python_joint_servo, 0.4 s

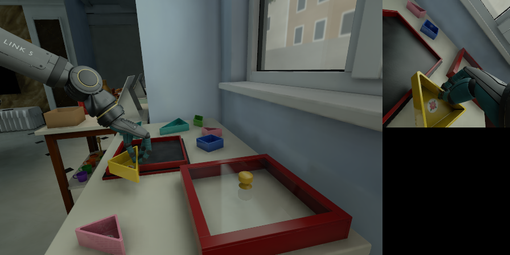R joints -7 45 11 79 -37 31 49, 621 118 873, -8 1 -100, 99 -15 -8, 0, tips 12 33 105, 19 43 106, 6 45 105. Torso joints 524. Base. Camera 650 -358 1089, 23 93 -29, 96 -26 -5
arm.servo_j([-0.118, 0.777, 0.185, 1.378, -0.646, 0.545, 0.847])
arm.gripper.move(0.000)
arm.move_thumb(0.012, 0.033, 0.105)
arm.move_index(0.019, 0.043, 0.106)
arm.move_middle(0.006, 0.045, 0.105)
torso.move(0.524)
base.move(0.000, 0.000, 0.000)

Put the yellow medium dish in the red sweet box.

arm.servo_j([0.030, 0.871, 0.521, 1.314, -0.600, 0.526, 0.258])
arm.move_thumb(0.017, 0.059, 0.093)
arm.move_index(0.016, 0.026, 0.098)
arm.move_middle(0.004, 0.035, 0.100)
